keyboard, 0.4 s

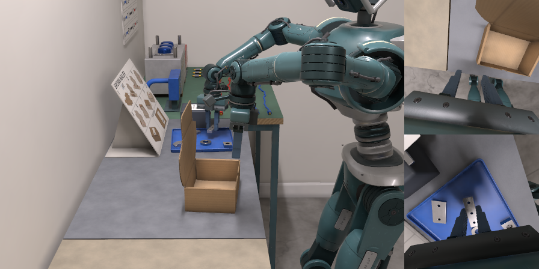R 28 682 1996, -1 100 0, 94 1 -34, 20. L 82 527 1351, -9 100 1, 11 0 99, 45. Base. Camera 727, -1 34 94, 100 2 0

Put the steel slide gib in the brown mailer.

R> d4 r58 s64 q2 x19
